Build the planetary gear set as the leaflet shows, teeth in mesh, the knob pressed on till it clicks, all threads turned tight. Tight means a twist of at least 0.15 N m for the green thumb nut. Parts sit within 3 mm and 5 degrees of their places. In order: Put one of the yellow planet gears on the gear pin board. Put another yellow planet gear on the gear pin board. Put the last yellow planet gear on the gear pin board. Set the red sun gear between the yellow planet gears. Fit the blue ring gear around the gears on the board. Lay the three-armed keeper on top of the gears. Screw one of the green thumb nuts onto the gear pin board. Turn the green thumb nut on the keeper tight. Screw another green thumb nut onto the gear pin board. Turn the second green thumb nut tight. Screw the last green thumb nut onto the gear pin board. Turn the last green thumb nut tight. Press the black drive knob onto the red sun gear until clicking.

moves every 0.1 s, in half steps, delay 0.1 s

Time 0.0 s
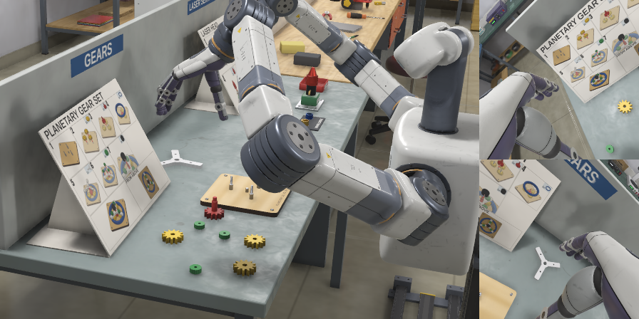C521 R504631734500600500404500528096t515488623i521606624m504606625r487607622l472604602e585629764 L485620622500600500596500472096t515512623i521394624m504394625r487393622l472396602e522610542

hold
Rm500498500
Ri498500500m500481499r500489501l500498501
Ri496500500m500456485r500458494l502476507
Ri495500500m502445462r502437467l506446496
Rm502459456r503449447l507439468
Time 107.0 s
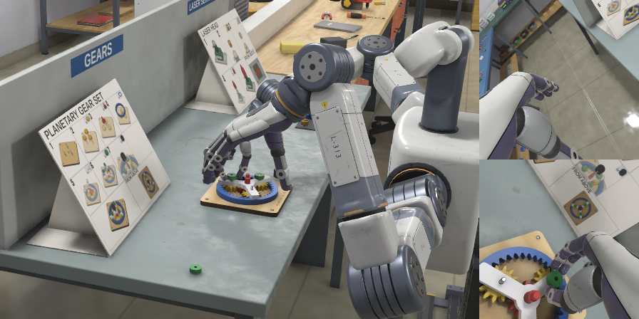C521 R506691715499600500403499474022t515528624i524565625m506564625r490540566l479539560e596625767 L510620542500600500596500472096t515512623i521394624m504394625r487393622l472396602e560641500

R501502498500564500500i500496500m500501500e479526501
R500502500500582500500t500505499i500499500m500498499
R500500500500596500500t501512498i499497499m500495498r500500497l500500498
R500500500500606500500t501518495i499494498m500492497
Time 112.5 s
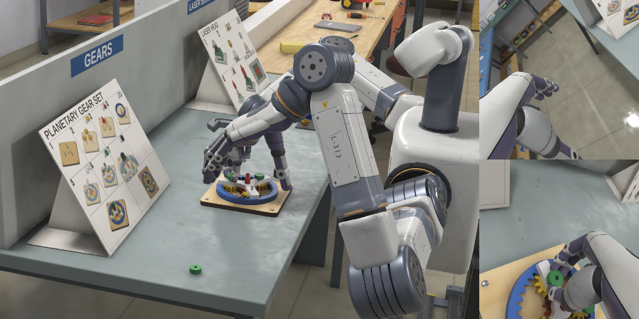C521 R506692715499600500475500597017t514530624i524563625m506562625r490540561l479540555e566624750 L510620541500600500596500472096t515512623i521394624m504394625r487393622l472396602e560641500

R499498502501622498500r500501497l500501498e450480434
R499500502500622500500e458490444
R499500502498622499500e470498461
R499498502498614499500r499501499l500501499
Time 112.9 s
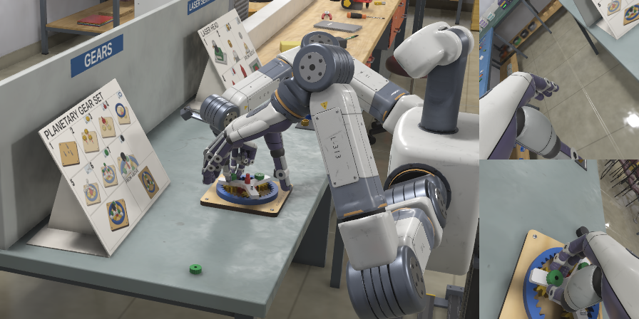C521 R506692714500600501557499582017t514530624i524563625m506562625r490541558l479540553e555619737 L510620541500600500596500472096t515512623i521394624m504394625r487393622l472396602e560641500

R499500502498574499500
R499500502498530499500
Rr500501499l500501499
hold
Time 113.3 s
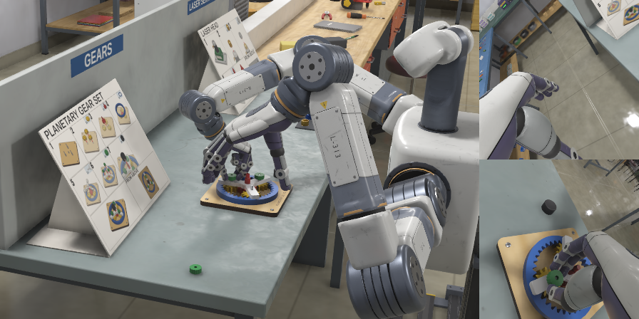C521 R506692714501600501591499541017t514530624i524563625m506562625r490542557l478541552e552621734 L510620542500600500596500472096t515512623i521394624m504394625r487393622l472396602e560641500

hold
R501498503t501508498i499497499m500496499
R501496503499494502500t500499500i500499500m500499500l500499501
R501492503499454502500t500498500i500502500m500502500r500500501
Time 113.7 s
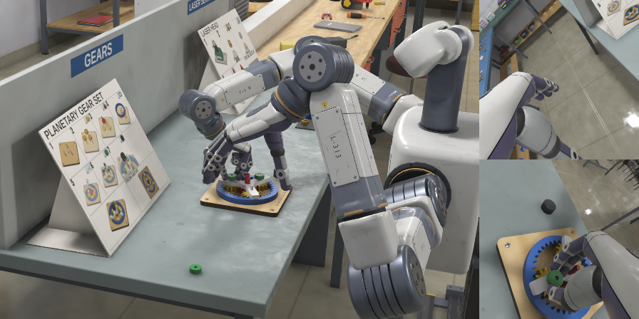C521 R506692715501600500591499541017t514530624i523563625m506562625r490542556l478542551e552621734 L510620542500600500596500472096t515512623i521394624m504394625r487393622l472396602e560641500

R500490500500410500500t500498500i500503500m500503500e517468502
R500490500500386500500e526464510
R501492498500380500500i500501500e538464523
R500496500500380500500
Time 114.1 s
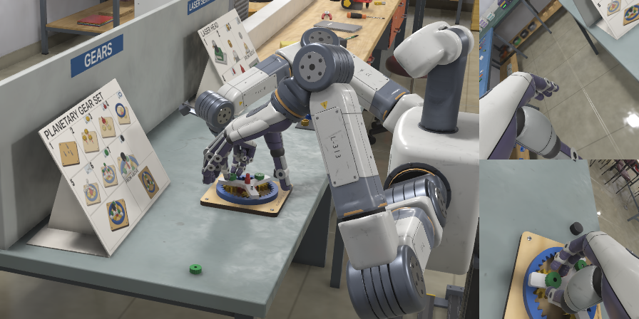C521 R506690715500600500549500587023t514527624i523566625m506565625r490542557l478541552e555616735 L510620541500600500596500472096t515512623i521394624m504394625r487393622l472396602e560641500

R500500500500380500500m500501500r500499502l501500501
R500500500500380500500i500501500m500502500r500498504l500500503
R500498500500380500500t501500500r500499503l501498505e578498569
R502500501500382500500r500500502
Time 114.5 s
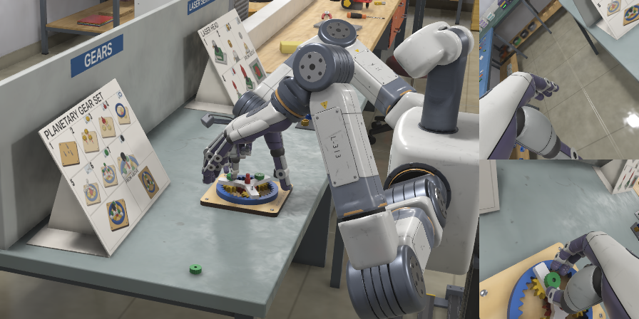C521 R505690715500600500465500594024t514527624i523566625m506566625r490541560l478541554e567612745 L510620542500600500596500472096t515512623i521394624m504394625r487393622l472396602e560641500

R502500501499380502500r500500502l500500502e596522573
R502504501497386501500l500500502
R500506500497392501500r500500502
R499508502499400502500r500500502l501499502
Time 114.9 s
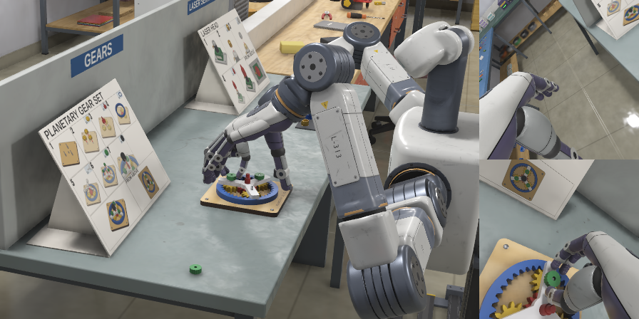C521 R506690714500600500407500537025t515527624i523566625m506567625r490541562l478540558e585616759 L510620542500600500596500472096t515512623i521394624m504394625r487393622l472396602e560641500

R498508504499414502500r500500502
R499508502497424501500r500500502e532522517
R497506501497446501500m501500500r500500502l500500501
hold
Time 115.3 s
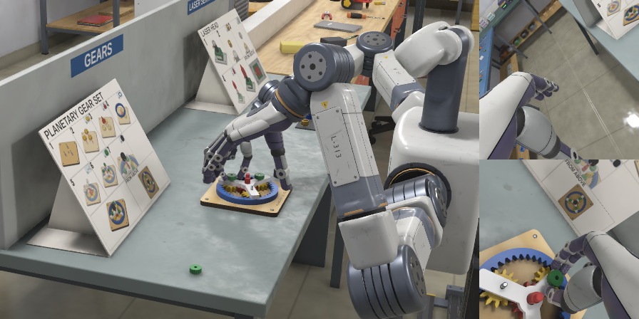C521 R506691714500600500403500478025t515527624i523566625m506567625r490541565l479539559e595623766 L510620542500600500596500472096t515512623i521394624m504394625r487393622l472396602e560641500

R499500502498494499500
hold
hold
hold
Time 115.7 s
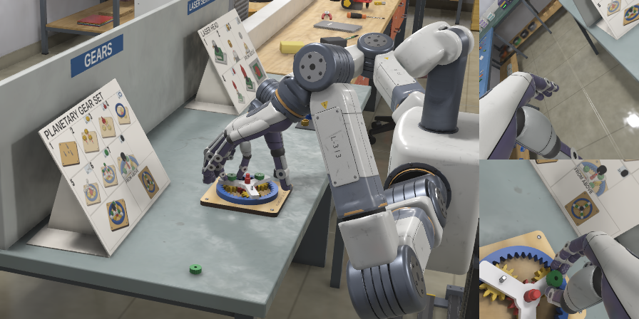C521 R506691715500600500404500472025t515527624i523566625m507567625r490541566l478539560e596624766 L510620542500600500596500472096t515512623i521394624m504394625r487393622l472396602e560641500

R500502500500504500500t500504500i500496500m500495500
R500502500500514500500e497508501
R501502498501538498500t500501500m500495500e491522505
R500502500500564500500t500501500i500501500m500499499e479532503
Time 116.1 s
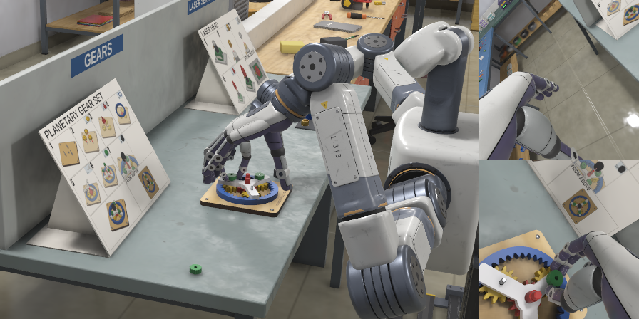C521 R506692715500600500402500479020t515528624i524564625m507564626r490541566l478539560e596624766 L510620542500600500596500472096t515512623i521394624m504394625r487393622l472396602e560641500

R500502500500584500500t501507498i500498499m499496498r500500499l501500499e461532497
R500500500500602500500t501514496i499495498m499493497r500500497l501500497
R498500499500616500500t502517495i499492498m499492497
R498500499503620499500t502515496r500500497l501500497
